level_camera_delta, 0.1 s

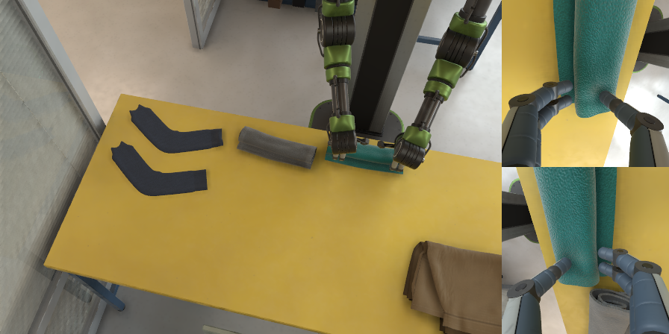R 269 1486 868, 4 99 15, -23 15 -96, 37, tips 0 -28 145, 12 26 147, -12 26 146. L 461 1486 822, 4 99 15, 23 -15 96, 36, tips 0 28 145, 12 -26 146, -12 -25 146. Base. Camera 2328, -3 88 47, 100 3 0

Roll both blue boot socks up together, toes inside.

R499500498498500501498t500502500i500500500m500500500 L500499498498499500498t500499500i500500500m500500500 B500500500
